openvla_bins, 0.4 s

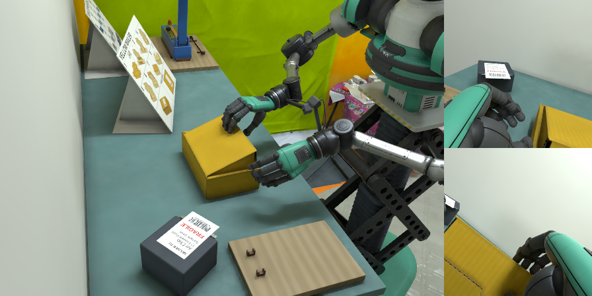R 42 -44 1112, -58 81 12, -62 -33 -71, 42, tips 14 21 124, 22 77 125, 4 77 125, -13 76 122, -27 75 109. L 90 45 985, -73 31 60, 53 -29 80, 23, tips 17 -29 124, 21 -68 126, 4 -67 125, -12 -67 122, -28 -69 109. Base. Camera 689, 4 -83 -56

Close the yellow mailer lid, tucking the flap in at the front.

128 129 129 127 127 130 67 129 129 127 127 127 127 128 128 128 128 127 128 128 128 128 128 128 128 128 128 128 68 128 128 128 128 128 128 128 128 128 128 128 128 128 128 128 128 128 128
